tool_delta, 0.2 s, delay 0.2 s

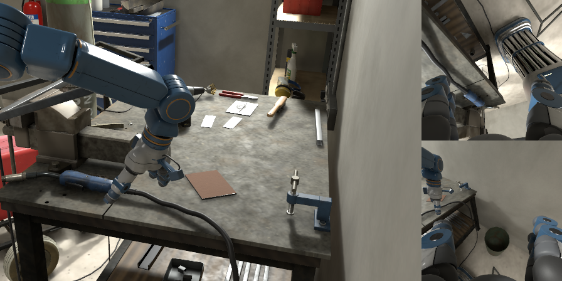R -272 272 442, 86 42 29, 32 1 -95, 115, tips 0 -72 116, 15 70 117, -15 70 117. L -129 477 832, -34 93 13, -57 -9 -81, 115, tips 0 72 116, 15 -71 117, -15 -71 117. Camera 624, 2 40 91, 100 -5 0

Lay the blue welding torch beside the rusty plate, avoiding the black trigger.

R500500499500500500500 L441487551522493474500
